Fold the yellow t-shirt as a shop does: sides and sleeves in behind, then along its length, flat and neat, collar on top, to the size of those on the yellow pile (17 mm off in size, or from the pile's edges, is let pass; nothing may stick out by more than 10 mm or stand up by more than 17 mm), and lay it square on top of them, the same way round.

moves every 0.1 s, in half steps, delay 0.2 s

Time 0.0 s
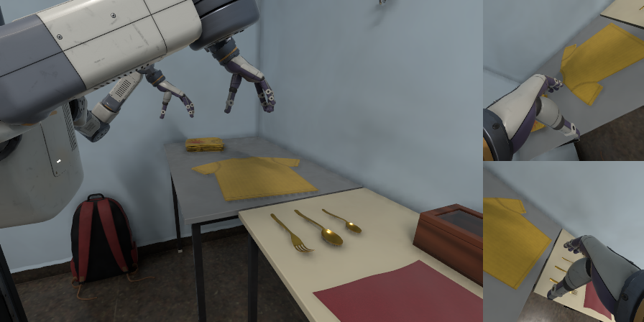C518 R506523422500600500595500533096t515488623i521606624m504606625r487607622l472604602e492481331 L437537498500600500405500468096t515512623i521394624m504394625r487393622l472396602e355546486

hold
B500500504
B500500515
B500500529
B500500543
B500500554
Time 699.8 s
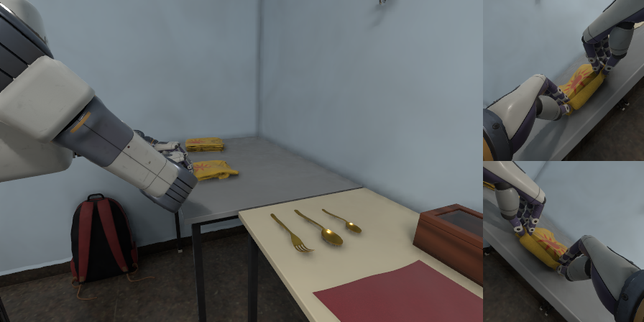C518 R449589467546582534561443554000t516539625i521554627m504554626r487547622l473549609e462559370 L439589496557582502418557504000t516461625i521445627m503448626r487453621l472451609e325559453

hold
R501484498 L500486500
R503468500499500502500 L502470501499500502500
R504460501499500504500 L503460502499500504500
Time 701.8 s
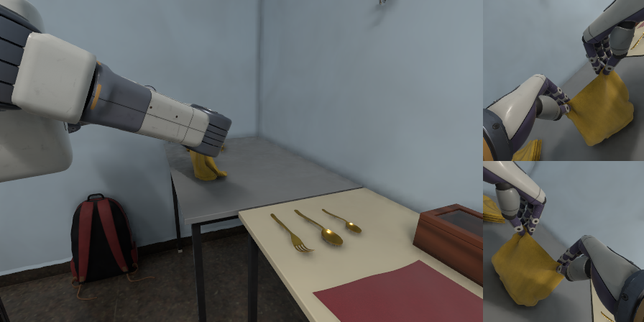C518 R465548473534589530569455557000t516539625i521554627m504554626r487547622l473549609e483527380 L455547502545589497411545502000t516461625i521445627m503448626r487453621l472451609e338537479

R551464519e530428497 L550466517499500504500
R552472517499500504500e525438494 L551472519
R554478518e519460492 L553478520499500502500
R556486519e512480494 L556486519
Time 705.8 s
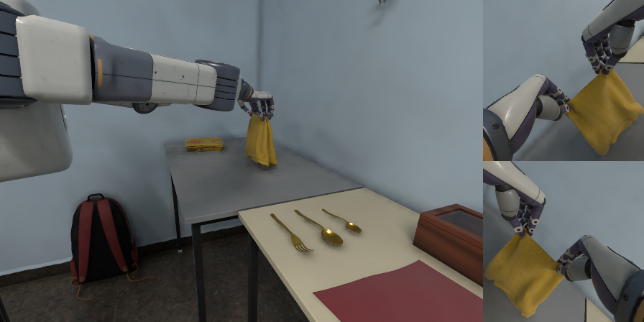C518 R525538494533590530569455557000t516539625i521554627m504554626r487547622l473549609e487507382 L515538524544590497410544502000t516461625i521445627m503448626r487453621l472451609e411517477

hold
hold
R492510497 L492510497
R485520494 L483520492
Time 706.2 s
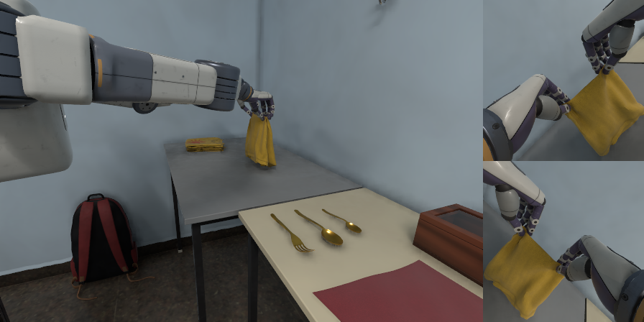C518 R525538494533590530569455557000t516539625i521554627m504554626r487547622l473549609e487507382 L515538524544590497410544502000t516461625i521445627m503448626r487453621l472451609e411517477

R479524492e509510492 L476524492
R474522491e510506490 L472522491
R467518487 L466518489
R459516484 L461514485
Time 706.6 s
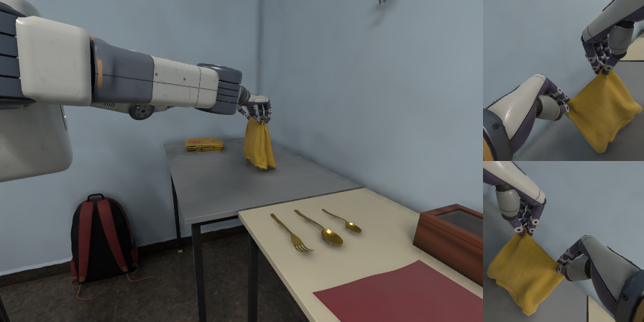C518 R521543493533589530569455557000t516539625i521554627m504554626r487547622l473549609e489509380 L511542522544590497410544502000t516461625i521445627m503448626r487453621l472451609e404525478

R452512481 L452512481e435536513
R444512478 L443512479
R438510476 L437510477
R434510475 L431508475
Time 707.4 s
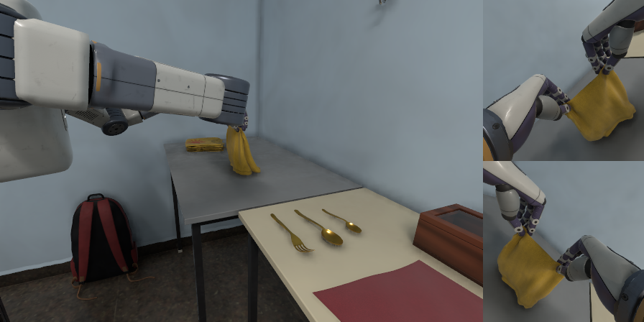C518 R495548483533589530569455556000t516539625i521554627m504554626r487547622l473549609e492514376 L486548512544590498410545502000t516461625i521445627m503448626r487453621l472451609e373540482

R438514476 L435512476
R443516477 L441514478
R446518479e490510507 L447518480
R452522481500500497500e490510507 L450522483498500499500
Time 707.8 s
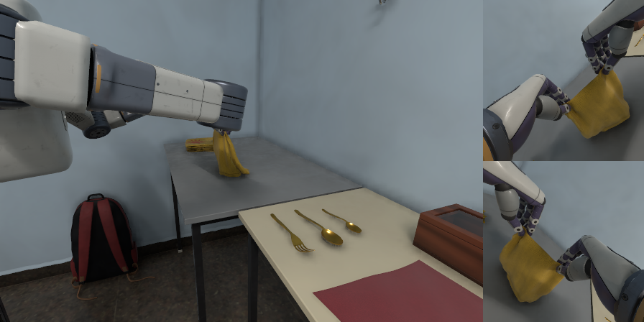C518 R482551478533589530569455557000t516539625i521554627m504554626r487547622l473549609e491518376 L472550507544590497411545502000t516461625i521445627m503448626r487453621l472451609e357542481

R456526482e487516508 L452526484500500497500
R456530482500500497500 L455530483
R458534483e480536503 L458532486502500497500
R462534484501500496500e477546500 L462532487501500496500
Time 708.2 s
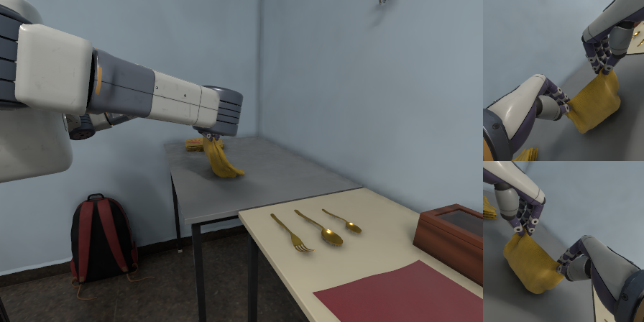C518 R472556474535589530568454557000t516539625i521554627m504554626r487547622l473549609e488521378 L462556503546589497411546502000t516461625i521445627m503448626r487453621l472451609e345543478

R477520490 L476520492
L492508497500500500500
hold
L502500501
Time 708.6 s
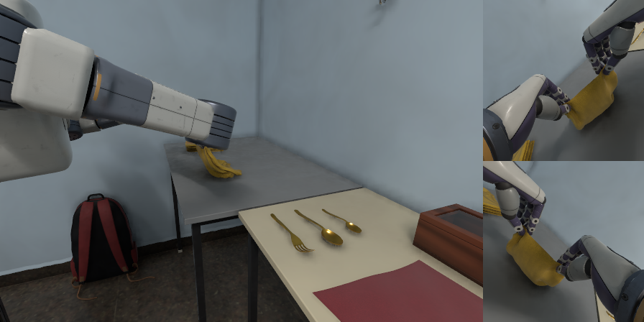C518 R466560471537588531567452556000t516539625i521554627m504554626r487547622l473549609e485527378 L457560501548588498412548502000t516461625i521445627m503448626r487453621l472451609e338543475

hold
hold
R500500500
hold
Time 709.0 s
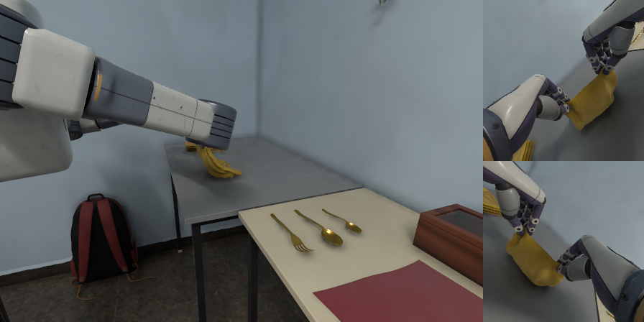C518 R467560471537588531567452556000t516539625i521554627m504554626r487547622l473549609e485527378 L457560501547588498412547502000t516461625i521445627m503448626r487453621l472451609e338543475

R492508497e494516498 L492508497501500498500
R479522492502500497500e484538495 L480522493501500496500
R471532488502500494500e475550493 L471532488502500494500e463502482
R470534487502500494500e472552491 L470534487502500494500
R474532488502500494500e473550489 L471532488
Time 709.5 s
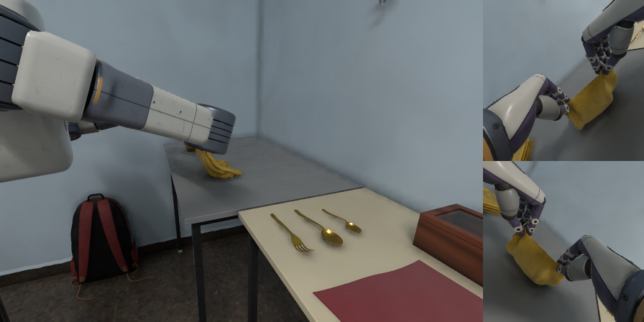C518 R464564470538587531567451556000t516539625i521554627m504554626r487547622l473549609e482534377 L454563500549587498413549503000t516461625i521445627m503448626r487453621l472451609e334544473

R474534488e471550488 L473534489501500496500
R476534489502500497500e473542489 L476532492
R477532490e474534491 L477532490502500497500
R479534492500500497500e473536489 L479534492
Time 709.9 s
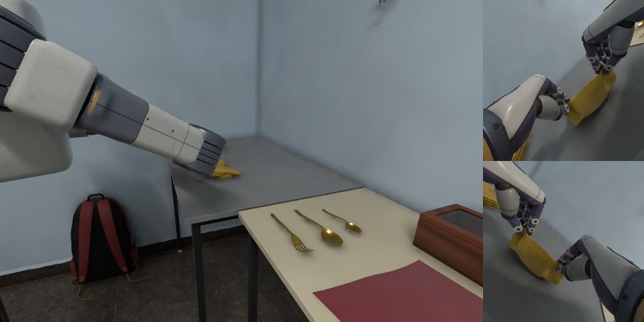C518 R458571468541585532565448556000t516539625i521554627m504554626r487547622l473549609e476544375 L448570497552585499415552503000t516461625i521445627m503448626r487453621l472451609e327546468

R479534492500500497500e470542487 L479534492501500498500
R482536491e468544483 L480534493
R483534492501500498500e471534485 L480534493500500497500
R483534492 L482534494
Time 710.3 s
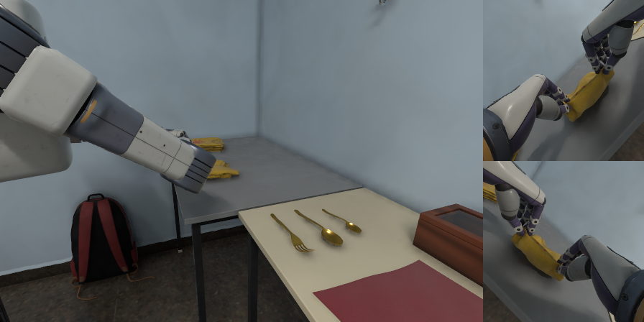C518 R453578466542585533564447555000t516539625i521554627m504554626r487547622l473549609e470552372 L444578495554584501416554504000t516461625i521445627m503448626r487453621l472451609e324549463

R485530494501500498500 L484532495
R486526495e477522490 L485528496
R488524496e474526488 L488522496
R489520494e482520491 L490520497
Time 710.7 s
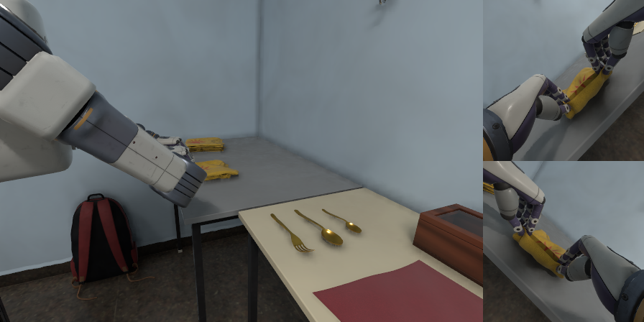C518 R450584465543584533563446555000t516539625i521554627m504554626r487547622l473549609e467556370 L441584494555584500416555503000t516461625i521445627m503448626r487453621l472451609e323552459

R491516496 L491518498
R494512498 L493512500
hold
hold
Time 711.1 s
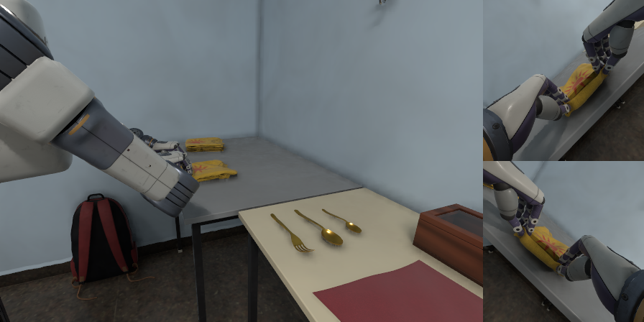C518 R448588464543584533563446555000t516539625i521554627m504554626r487547622l473549609e463560368 L438588493555584500416555504000t516461625i521445627m503448626r487453621l472451609e322554456

hold
R498500499t502527488i499483493m500492496r500503500l499502500 L497500500t502474488i498518493m502507496r500497501l500498501
R495498496t500509495i500499499m500503498r499513501l498510501 L496498499t500492495i499504497m501496498r500492500l498491501
R494496495t499489499i500512499m500513499r499523502l499520501 L493496500t499511500i500489499m501485499r499481502l499480501
R495496496t498483500i500515499m501517500r500517500l501522500 L493496500t498517500i500485498r500480500l500478500
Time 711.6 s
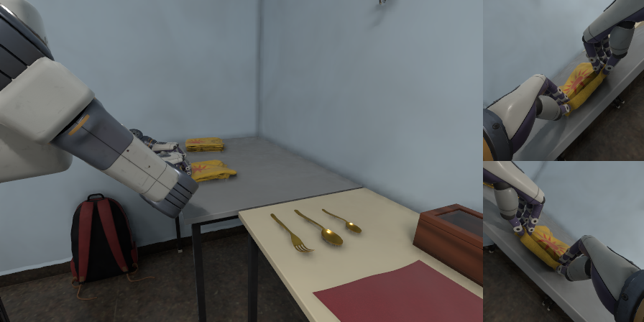C518 R448589464543584533563446555000t516539625i521555627m503554627r487548622l472550609e462560368 L438589493555584500416555503000t516461625i521445627m504447626r487452622l472449610e321554455

R495496496t498480500i500516498m501514499r501508498 L496496499t498519501i500484498m500485500l502485499
R494494498t499489500i500509499m500507499r501506498l501506499 L497496498t499511500i500490499m500492500r501492499
R494494498t500497500i500503500m500501500l500502499 L494496498t500503500i500497500m500496500l501498499
R494496498i500499500 L493496500i500501501r500498500
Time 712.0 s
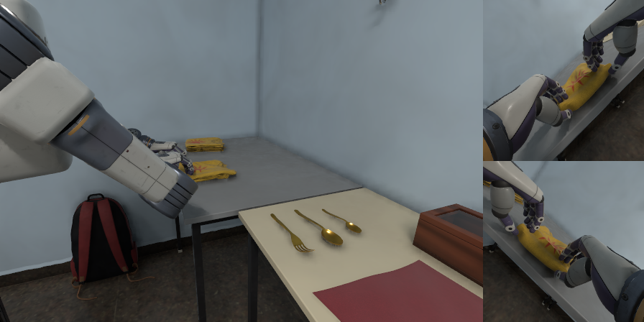C518 R446588463543584533563446555029t515525624i521568626m504570626r487567622l472572610e462560368 L436588493555584500416554503028t515475624i521431625m504432625r487432622l471428610e321554455

R495496496 L494494498m500501500
R495496496 L496494499
R496492495498498499500 L494492501502504501500
R496486495497494500500 L494488501502506504500
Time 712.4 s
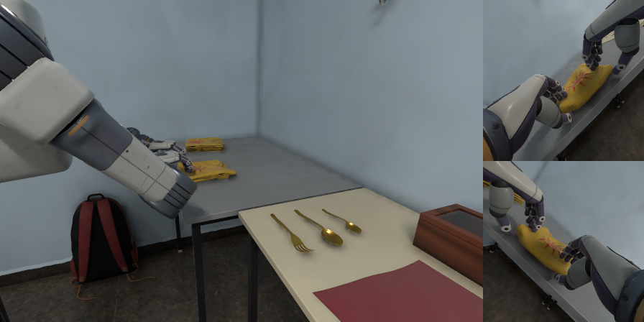C518 R445587462543584533563446555034t515522624i521571625m504571626r487572621l472573609e462560368 L435587493555584500416555504034t515478624i521429626m504429625r488429622l472426609e319553455

R499482494498492503500 L493484502502506504500
R500482493498490503500 L495480504502508504500
R503480490496488502500 L495480506501508506500
R507480490495488504500 L498478509501508506500
